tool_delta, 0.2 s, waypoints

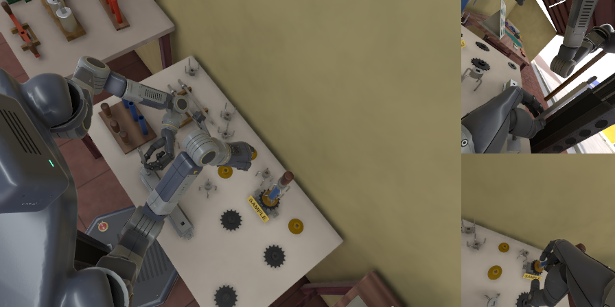R 105 932 366, 0 100 0, 94 0 33, 25, tips 16 19 106, 17 74 107, 6 44 74, -10 40 66, -21 39 60. L -173 1062 396, -77 13 -63, -64 -2 77, 5, tips 15 -37 124, 23 -57 126, 6 -58 125, -10 -43 56, -21 -40 54. Base. Camera 1946, 9 92 38, 99 -10 0

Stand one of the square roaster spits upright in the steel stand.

R500500500500500500499t500500500i500500500m500500500r500500499l500500500 L488500502499500500495t503484494i498509497m500507497r500500500l500500500 B500500500
